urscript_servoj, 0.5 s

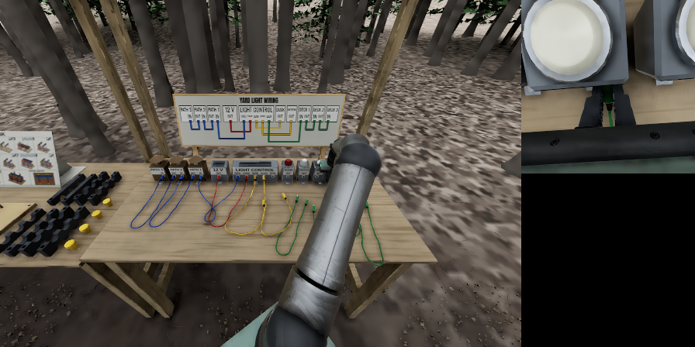R joints 65 50 13 70 -5 46 -22, 438 -577 49, 23 -15 -96, -54 -84 0, 11. Torso joints 482. Head -33 39. Camera 4 104 665, 66 -42 -63, -54 -84 0
servoj([1.1265, 0.8786, 0.2224, 1.2215, -0.0818, 0.8032, -0.3794])
rq_move(229)
set_torso([0.482])
set_head([-0.5720, 0.6781])

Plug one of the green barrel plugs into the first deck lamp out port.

servoj([1.1290, 0.8738, 0.2240, 1.2315, -0.0791, 0.7941, -0.3820])
rq_move(194)
set_head([-0.5743, 0.6782])
